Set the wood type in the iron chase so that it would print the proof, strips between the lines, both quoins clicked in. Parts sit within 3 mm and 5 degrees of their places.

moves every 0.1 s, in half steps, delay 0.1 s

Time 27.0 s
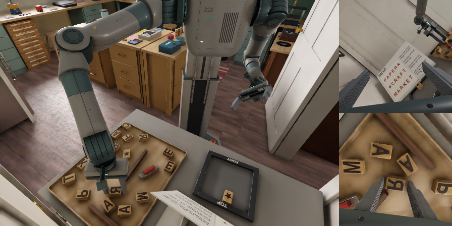C541 R453670332499600500400499493056e424560400 L586620404446485417433568531128e639627544

hold
hold
R502498501500500500481
hold
hold
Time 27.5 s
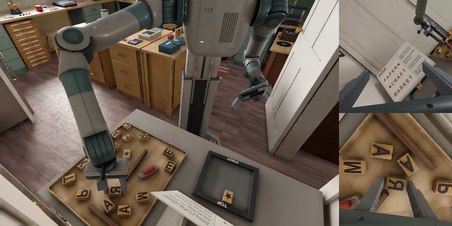C541 R453670332499600500400499493056e424560400 L586620405446485417433568531128e639627544

hold
R503494503
R503480503
R505462505500498500490
R516444519500496500500
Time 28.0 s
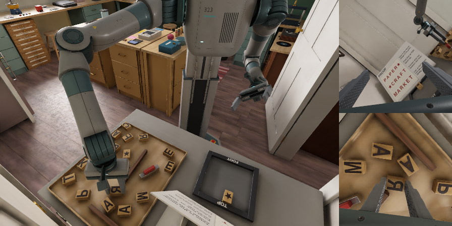C541 R453669332499600500400499493044e424559400 L586620404446485417433568531128e639627544

R534434536500492500500
R566438557500486500500
R595446569500480500500e490460506
R621464565502472501500e515472483
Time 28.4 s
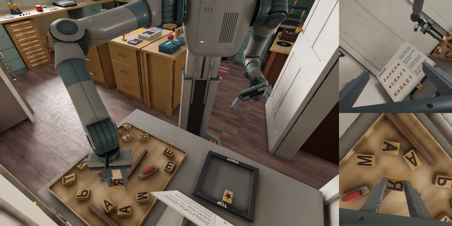C541 R458660336499600499401499490044e420554402 L586620405446485417433568531128e639627544

R639478552502468501500e539484463
R651490530502464499500e565494441
R659496509502460499500e585504430
R664498490502456499500e604508422
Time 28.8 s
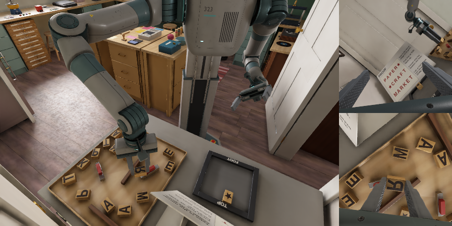C541 R478656345499600499404499473044e425550398 L586620405446485417433568531128e638627544

R668498476500452500500
R670502467500450500500
R672506459498446499500
R673512455498444499500
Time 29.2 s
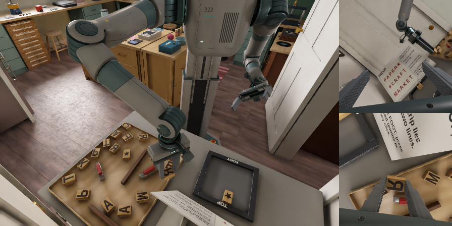C541 R505656342499600500414499449044e443552385 L586620404446485417433568531128e639627544

R671518457498440499500
R665522463500438500500e659534455
R655524471498440499500e649532467
R625520482499450498500e619526480
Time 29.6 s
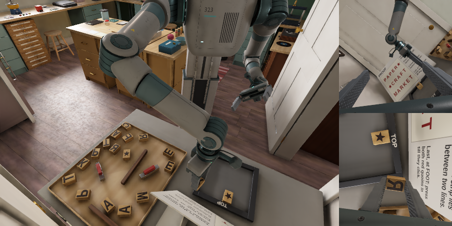C541 R533659335499600500435500424044e468557376 L586620404446485417433568531128e639627544

R591516491499462498500
R551506497499476498500
hold
hold
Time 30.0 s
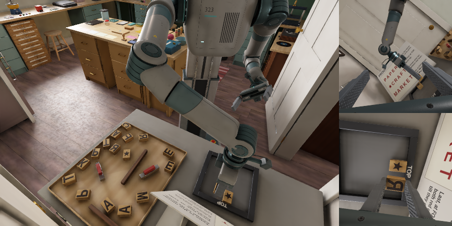C541 R551662333499600500456500410044e485560373 L586620405446485417433567531128e639627544

hold
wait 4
R497500503
hold
hold
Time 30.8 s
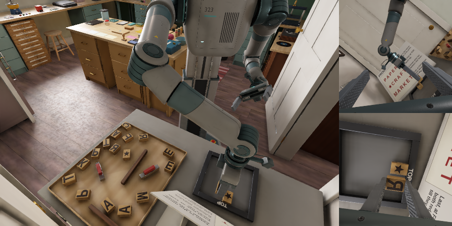C541 R552662332500600500458500409044e485561373 L586620405446485417433568531128e639627544

R498498501
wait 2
R498516499
R498532499
R498540499
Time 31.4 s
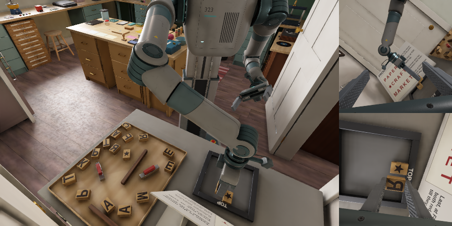C541 R551663332500600500458500409044e485561373 L586620405446485417433568531128e639627544

R501534498498500501500
R505522495
R512512493
R518502486
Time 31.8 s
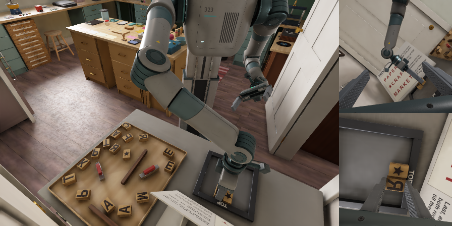C541 R551669332499600500458500409044e487565374 L586620404446485417433568531128e639627544

R525498484
R527498484
R528500487
R522500489
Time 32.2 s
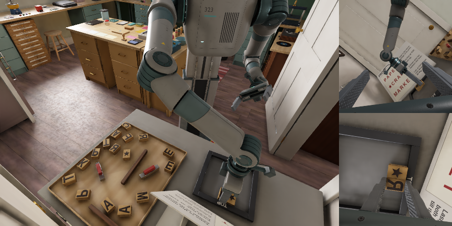C541 R555670329499600500458499409044e492567374 L586620405446485417433568531128e639627544

R515500492
R507500496
hold
hold
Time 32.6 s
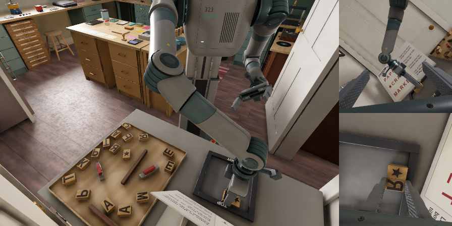C541 R558670328499600500458499409044e496568374 L586620405446485417433567531128e639627544

hold
hold
R498498499500500500512
R498498501
hold
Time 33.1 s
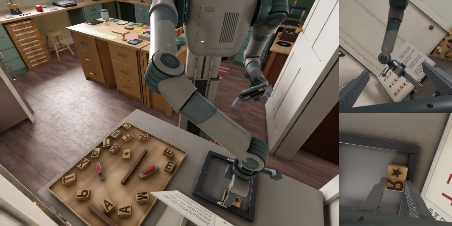C541 R558670327499600500458499409056e497568374 L586620405446485417433567531128e639627544

hold
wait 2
R499494504
R499478502
R495460505
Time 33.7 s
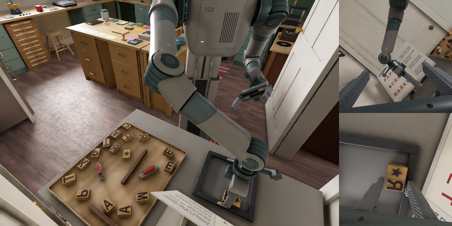C541 R558670328499600500458499409056e496568374 L586620405446485417433568531128e639627544

R480448513
R456446525
R422450545
R392460564
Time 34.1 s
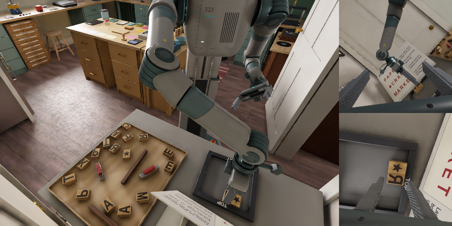C541 R556663329499600499458499409056e491563373 L586620404446485417433567531128e639627544

R370474577
R357490584
R352506589e352480541
R352518589e356484551
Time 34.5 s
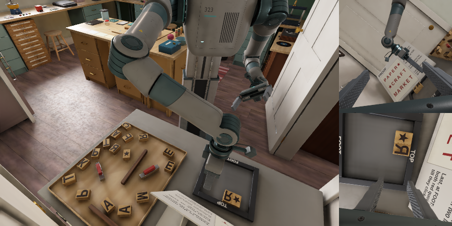C541 R537658340499600499458499409056e468556376 L586620405446485417433568531128e639627544

R357522586
R366524582
R393520567
R423514550
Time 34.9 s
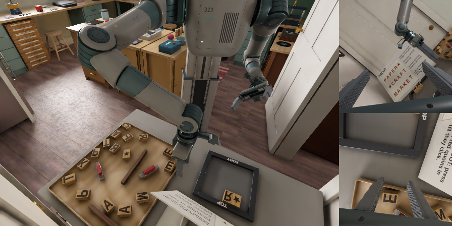C541 R513662353500600499458499409056e445554384 L586620405446485417433568531128e639627544

R457508530
hold
R494500507
hold
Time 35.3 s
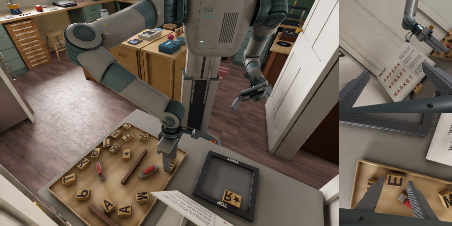C541 R503664359500600499458499409056e436554390 L586620405446485417433568531128e639628544

hold
R501500502
R501504502
R502514501501500498500
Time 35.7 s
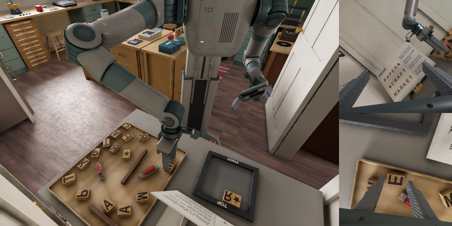C541 R503664359499600500458499409056e436554390 L586620405446485417433568531128e639628544

R502528501
R502538501
R501530502
hold
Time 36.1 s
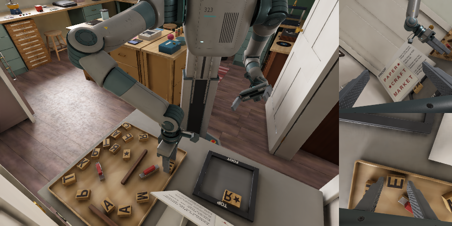C541 R503669359500600500458500409056e437557390 L586620405446485417433568531128e639628544

R499504502
hold
hold
R501498502500500500481
hold
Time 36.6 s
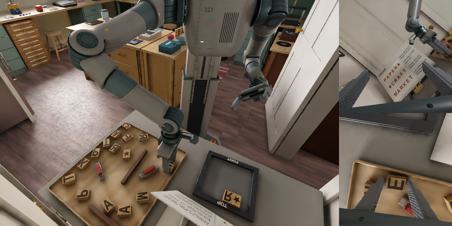C541 R503670359500600500458500409056e437559390 L586620405446485417433568531128e639627544

hold
hold
R500488500
R500472500500500500490e499476498
R507456496e501472496
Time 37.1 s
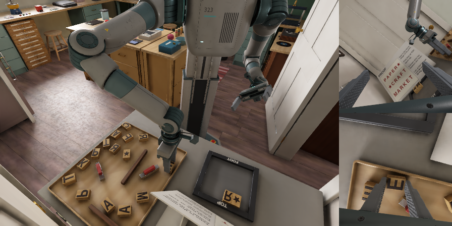C541 R503670359500600500458500409044e437559390 L586620405446485417433568531128e639628544

R523446490e511466489
R548446476
R577450459
R602462444
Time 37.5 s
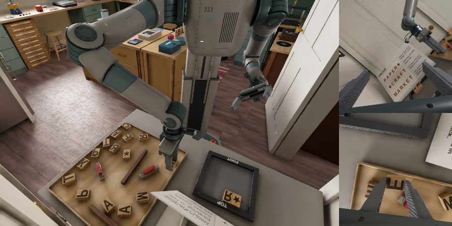C541 R506662358500600500458500409044e439554388 L586620405446485417433568531128e639627544

R616478436
R624494430
R626506430
R626512430e635526459
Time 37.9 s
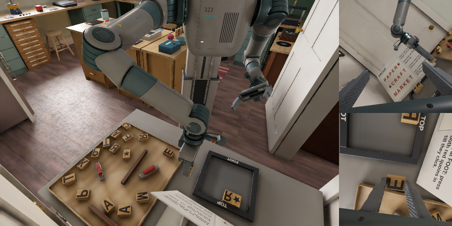C541 R524658348500600501458501409044e455554380 L586620404446485417433568531128e639627544

R621516433
R607514442496500499500
R585512454
R553508471
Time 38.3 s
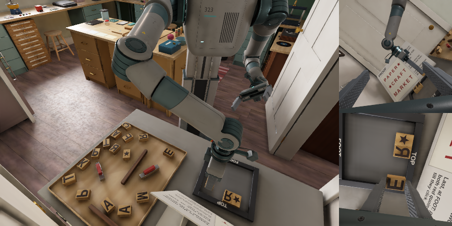C541 R544661336500600501458501409044e476558374 L586620404446485417433568531128e639627544

R527502484
hold
hold
hold
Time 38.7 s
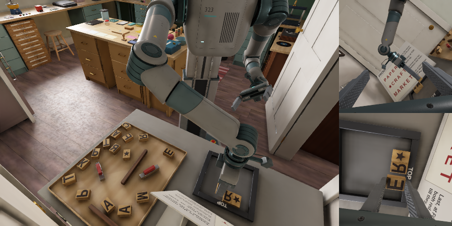C541 R551662332500600500458500409044e484560373 L586620405446485417433568531128e639627544

hold
R498520501
R498540501
R498546501
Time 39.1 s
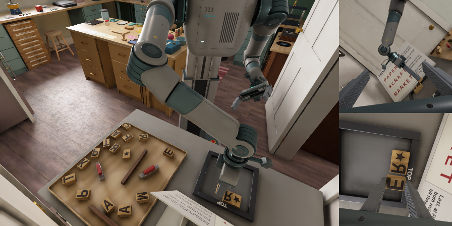C541 R551663332500600500458500409044e484561373 L586620405446485417433568531128e639627544

R500538500
R505522495
R512512493
R520502487
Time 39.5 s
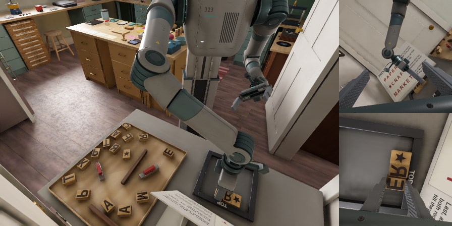C541 R551670332500600500457500409044e486566374 L586620404446485417433568531128e639627544

R525500484
R529498485
R531498485
R526500488
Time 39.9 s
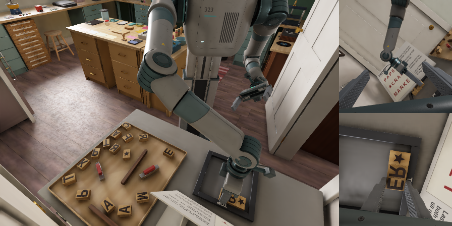C541 R555670329500600500458500409044e491567374 L586620404446485417433568531128e639627544

R519500491
R510500494
hold
hold
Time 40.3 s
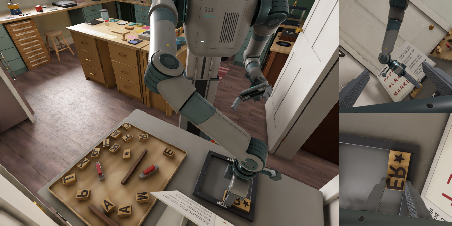C541 R558670328500600500458500409044e496568374 L586620405446485417433568531128e639627544

hold
hold
R500498500500502500512
R498500499
hold
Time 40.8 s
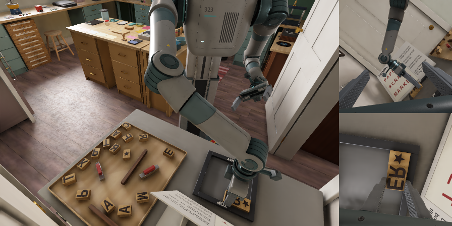C541 R558670328500600500458500409046e496568374 L586620405446485417433568531128e639627544

R497496503
R497480503
R495462505
R479446509498498499500
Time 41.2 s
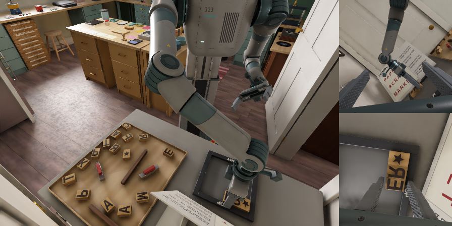C541 R558670328500600500457500410056e496568374 L586620404446485417433568531128e639627544

R456440517500494500500
R420444528500492500500
R388452540500488500500
R360468550500486500500e354454519
